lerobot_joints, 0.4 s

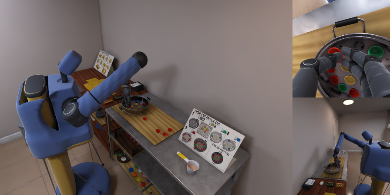R joints 121 -6 -115 108 -69 28 112, 574 143 101, -2 -25 -97, 8 96 -26, 0, tips 0 -9 176, 15 9 178, -15 9 178. Torso joints 584. Base. Camera 60 -1252 1093, 39 76 -52, 90 -44 2
{"j1.pos": 121.2, "j2.pos": -5.6, "j3.pos": -115.4, "j4.pos": 107.7, "j5.pos": -68.6, "j6.pos": 27.6, "j7.pos": 111.5, "grip.pos": 0, "thumb_x.pos": 0.0, "thumb_y.pos": -9.3, "thumb_z.pos": 176.0, "index_x.pos": 15.2, "index_y.pos": 8.7, "index_z.pos": 177.7, "middle_x.pos": -15.2, "middle_y.pos": 8.7, "middle_z.pos": 177.6, "t1.pos": 583.6, "forward.pos": 0.0, "left.pos": 0.0, "turn_left.pos": 0.0}

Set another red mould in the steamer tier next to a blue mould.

{"j1.pos": 120.2, "j2.pos": -5.8, "j3.pos": -116.3, "j4.pos": 108.2, "j5.pos": -67.3, "j6.pos": 25.7, "j7.pos": 112.0, "grip.pos": 0, "thumb_x.pos": 0.0, "thumb_y.pos": -5.8, "thumb_z.pos": 175.1, "index_x.pos": 15.2, "index_y.pos": 5.4, "index_z.pos": 176.8, "middle_x.pos": -15.2, "middle_y.pos": 6.3, "middle_z.pos": 176.8, "t1.pos": 584.4, "forward.pos": 0.0, "left.pos": 0.1, "turn_left.pos": 0.0}
